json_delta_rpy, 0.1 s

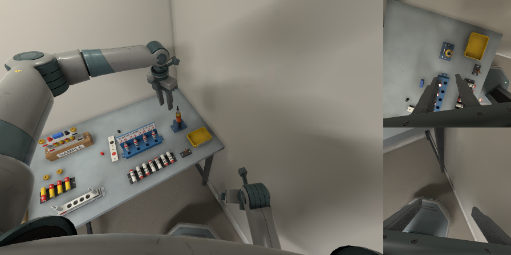R 329 -171 38, 21 1 -98, 5 -100 0, 128. L 675 180 246, 0 0 -100, -51 -86 0, 44. Base. Camera 127 11 826, 59 5 -81, 9 -100 0

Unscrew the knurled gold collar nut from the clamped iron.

{"base": {"forward": 1.5, "left": 10.5, "turn_left": -1.5}}
